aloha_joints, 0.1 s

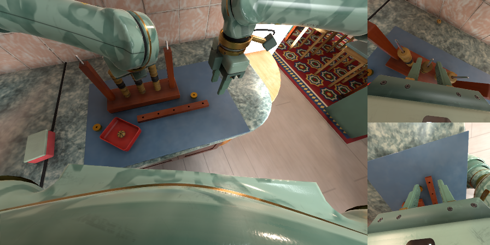R joints 107 29 -93 109 132 -108 6, 438 -87 122, -1 1 -100, -95 -32 1, 46. L joints 115 34 -103 132 116 -136 1, 459 188 151, 55 39 -74, 58 -81 0, 35. Torso joints 293. Base. Camera 146 5 427, 44 3 -90, 7 -100 0
[1.999, 0.585, -1.792, 2.297, 2.030, -2.377, 0.022, 0.32, 1.876, 0.504, -1.615, 1.905, 2.310, -1.879, 0.099, 0.41, 0.293, 0.000, 0.000, 0.000]

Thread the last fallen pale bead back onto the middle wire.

[2.006, 0.583, -1.794, 2.300, 2.037, -2.376, 0.026, 0.32, 1.876, 0.504, -1.615, 1.905, 2.310, -1.879, 0.099, 0.41, 0.293, 0.000, 0.000, 0.000]
